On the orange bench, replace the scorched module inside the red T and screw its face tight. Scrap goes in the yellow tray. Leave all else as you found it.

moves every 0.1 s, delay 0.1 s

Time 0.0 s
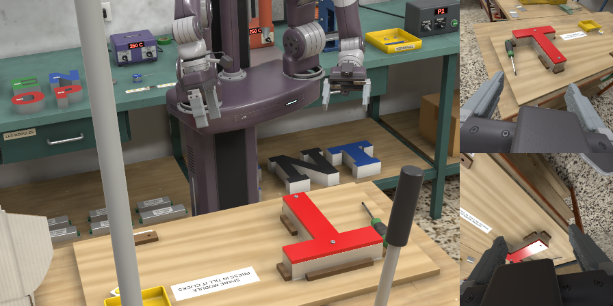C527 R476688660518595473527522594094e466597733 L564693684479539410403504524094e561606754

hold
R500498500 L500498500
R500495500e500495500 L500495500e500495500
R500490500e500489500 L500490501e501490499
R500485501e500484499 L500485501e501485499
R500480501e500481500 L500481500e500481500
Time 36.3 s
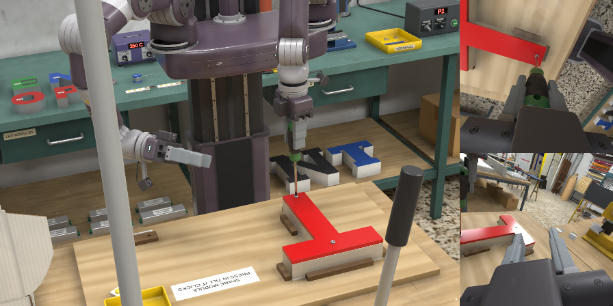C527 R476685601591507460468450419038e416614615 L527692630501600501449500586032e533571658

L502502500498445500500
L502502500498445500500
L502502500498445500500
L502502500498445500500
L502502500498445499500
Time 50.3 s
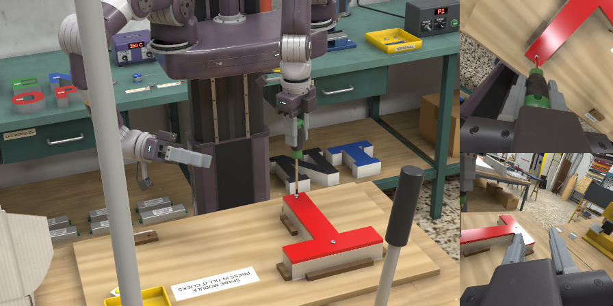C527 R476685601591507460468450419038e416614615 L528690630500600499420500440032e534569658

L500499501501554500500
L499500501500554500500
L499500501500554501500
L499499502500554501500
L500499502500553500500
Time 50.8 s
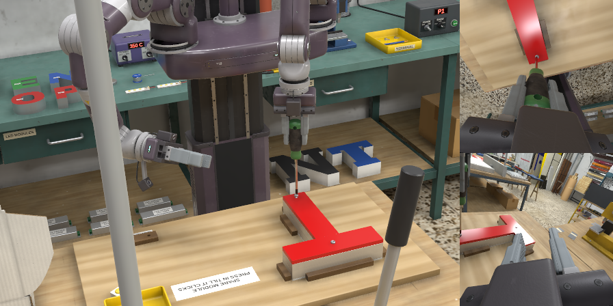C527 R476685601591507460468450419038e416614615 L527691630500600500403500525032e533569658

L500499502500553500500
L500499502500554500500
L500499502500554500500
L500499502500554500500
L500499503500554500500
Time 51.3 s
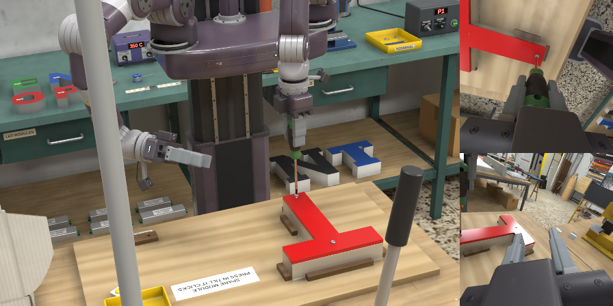C527 R476685601591507460468450419038e416614615 L527690630500600500469500595032e533569658

L501499503500554500500
L501499503500554500500
L501500502500550501500
L501503502500531501500
L501506502500511500500
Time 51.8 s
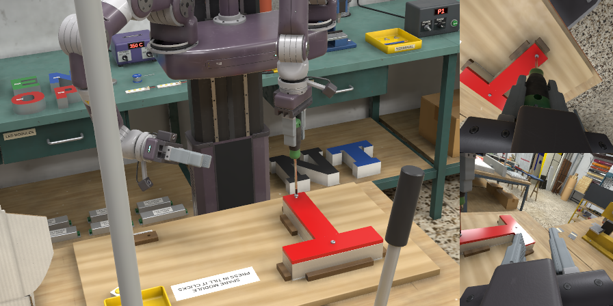C527 R476685601591507460468450419038e416614615 L527691631500600500562500579032e533569658

L501505501
hold
hold
hold
L501502501500478500500
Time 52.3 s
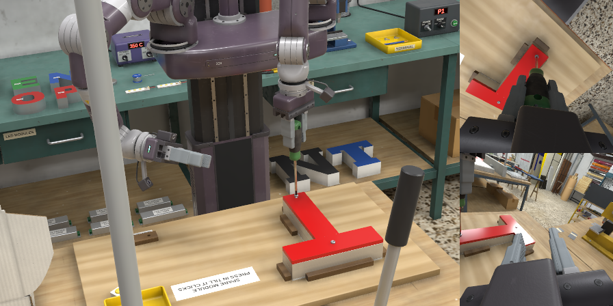C527 R476685601591507460468450420038e416614615 L527692631501600500569500572032e533570657

L500502501500456500500
L500502500499446500500
L501502500499445500500
L501502500499445500500
L501503500499445500500
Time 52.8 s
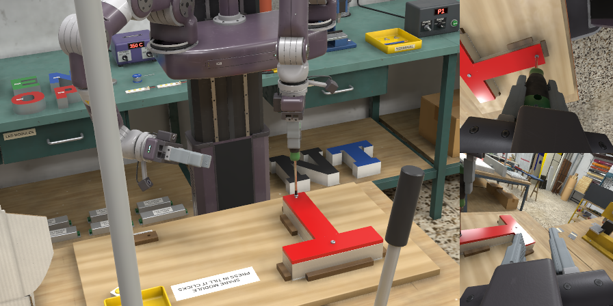C527 R476685601591507460468450419038e416614615 L527692631501600500506500600032e533570657

L501503500499445500500
L502502500499445500500
L502502500499445500500
L502502501499445500500
L502502501499446500500
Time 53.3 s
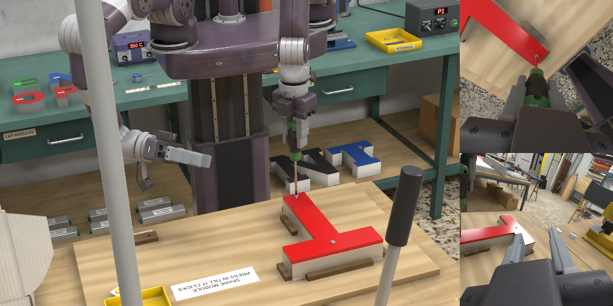C527 R476685601591507460468450419038e416614615 L527692630500600501419500559032e533570657

L502502501499446500500
L502502501499445499500
L502502502499445499500
L502502502499445499500
L503502502499445500500
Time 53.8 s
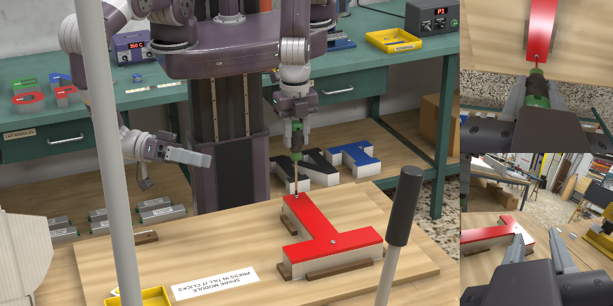C527 R476685601591507460468450419038e416614615 L527692630500600501407500464032e533570657

L503502502499445500500
L502502503499445499500
L501502503499445499500
L501502503499445499500
L501502502500445499500
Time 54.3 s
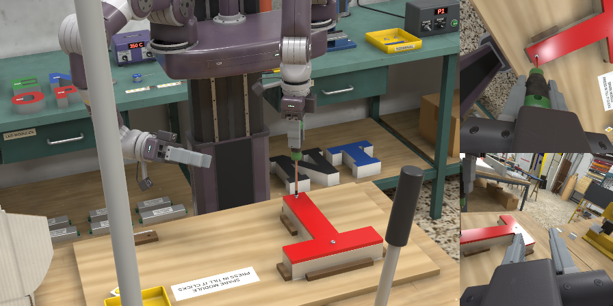C527 R476685601591507460468450419038e416614615 L528692631500600500480500402032e534570657

L501502502500445499500
L501502503500445499500
L501502503499449499500
L501502502500467500500
L501502502500487500500
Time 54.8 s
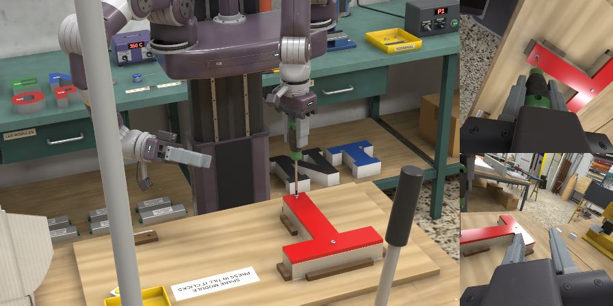C527 R476685601591507460468450419038e416614615 L528692631500600500570500429032e533570658

hold
hold
L501496502
L501490502
L501481501
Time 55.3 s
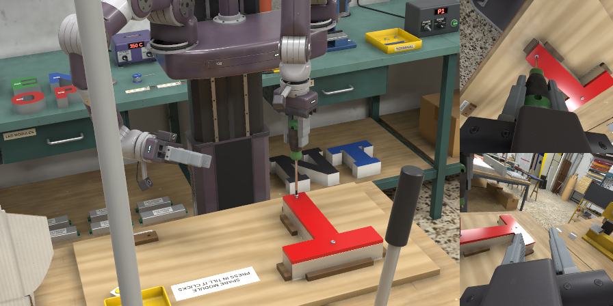C527 R476685601591507460468450419038e416614615 L528691631500600500577500437032e534570658

L500477501500501500500
L501484499500510500500
L503494494500522500500
L505498488500536500500
L507499484500547500500
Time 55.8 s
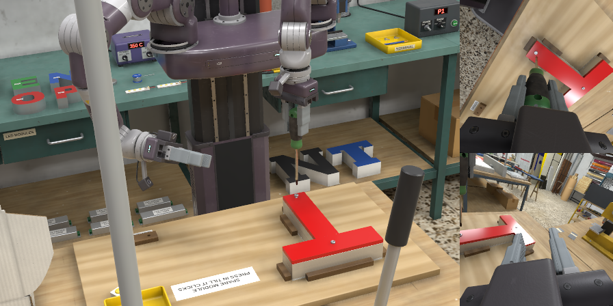C527 R476685601591507460468450420038e416614615 L528684629500600500561500421032e535565661

L507498483500552500500
L507498483500553500500
L507498483499553500500
L506498484499553500500
L506498483499553500500
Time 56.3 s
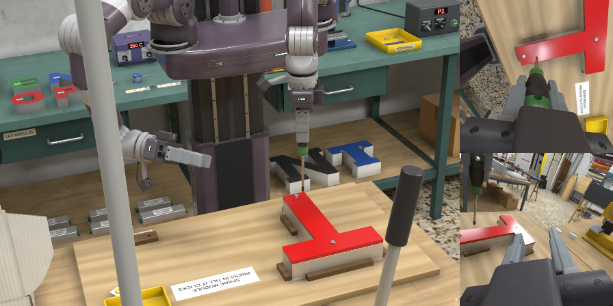C527 R476685601591507460468450419038e416614615 L531683620500600500480500402032e537567657

L507499483500553500500
L507498483500554500500
L507498483499554500500
L507499484499553499500
L506499484499553499500
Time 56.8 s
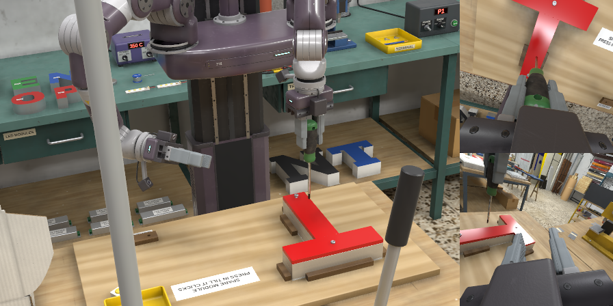C527 R476685601591507460468450419038e416614615 L535683609500600499404499473032e539570652

L506499484500553499500
L507499483500553499500
L507499483500554500500
L507499483499554500500
L507499483499553499500
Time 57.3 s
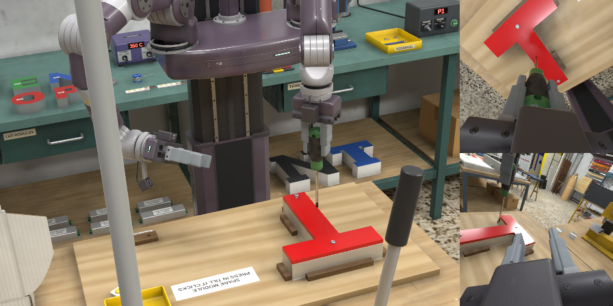C527 R476685601591507460468450419038e416614615 L537683601500600499418501558032e541574648

L506499484499553499500
L506499484499553499500
L507500484499553499500
L507500483499554499500
L507500483500554499500
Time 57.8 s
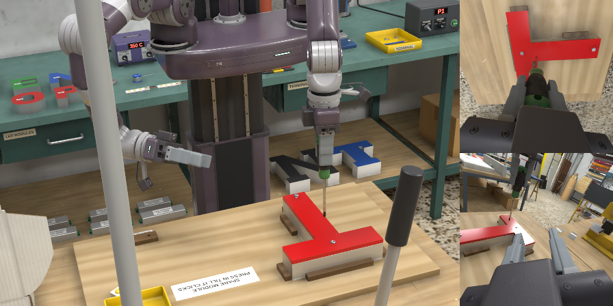C527 R476685601591507460468450419038e416614615 L540683591501600498503502600032e542579644

L506499484500553499500
L506500485499551499500
L505500488499542500500
L504499492499530500500
L503499496499515500500
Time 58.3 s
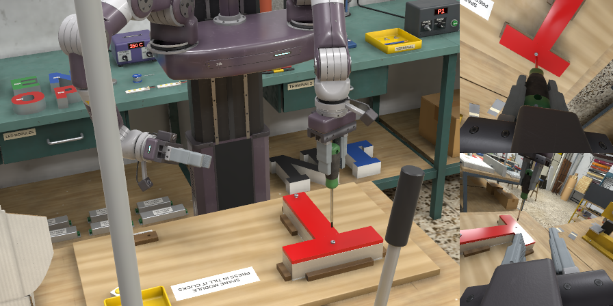C527 R476685601591507460468450419038e416614615 L543683581500600498585501553032e544586640

L501499500500505500500
hold
hold
L501503502
L501508503
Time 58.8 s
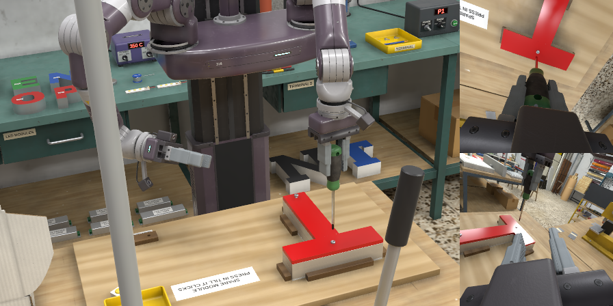C527 R476685601591507460468450419038e416614615 L544684581500600497589501545032e544586639

L501513504
L501515504
L501514504
L501511503
L501507502
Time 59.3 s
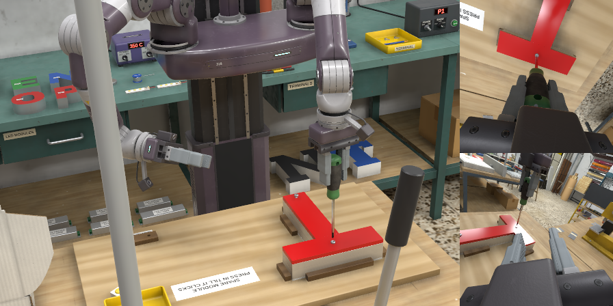C527 R476685601591507460468450419038e416614615 L544691582500600498589501545032e544591638

L501504502
hold
hold
L500501501500477500500
L500501501500455501500
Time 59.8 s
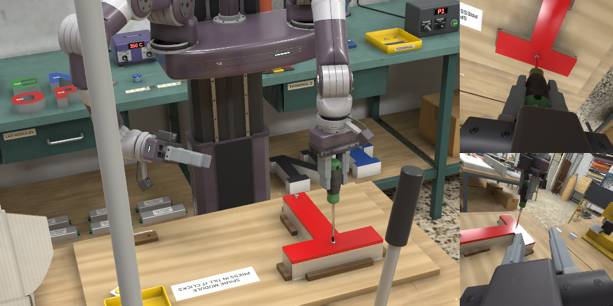C527 R476685601591507460468450419038e416614615 L544692582500600497587501549032e544591638

L501502500500446501500
L501502500500444501500
L501501500500444501500
L501501501499444501500
L502501501499444501500
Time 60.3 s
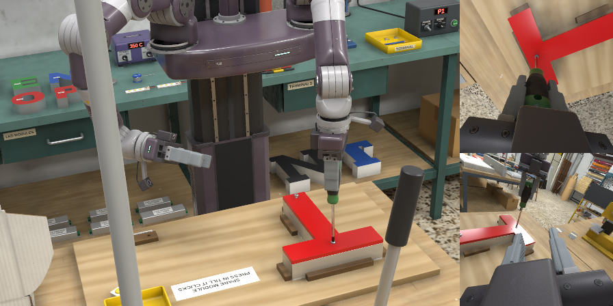C527 R476685601591507460468450419038e416614615 L544692581500600498506502600032e544592637

L502501501499444501500
L502500500500444501500
L502500500500444501500
L502500501499445501500
L502500501499445500500
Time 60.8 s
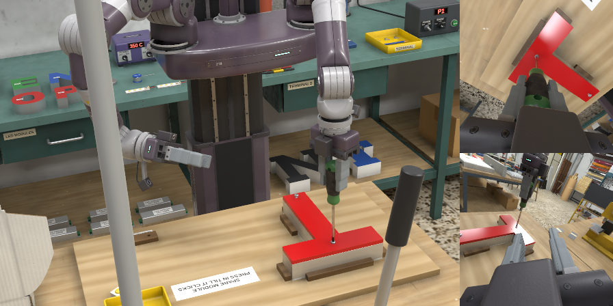C527 R476685601591507460468450419038e416614615 L544693581500600498424501564032e544593637

L502500501500445500500
L502500501500445501500
L502500502499445501500
L502500502499445500500
L502500502500445500500
